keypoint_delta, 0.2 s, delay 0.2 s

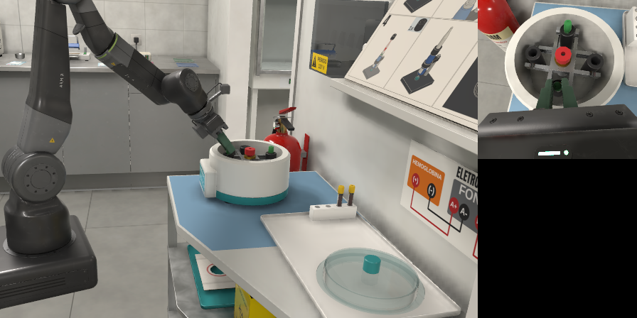R -10 397 1262, 56 79 25, 42 -1 -91, 14. Base. Camera 532, 2 32 95, 100 -5 0

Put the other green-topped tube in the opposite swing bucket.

R500500500496501509505501491
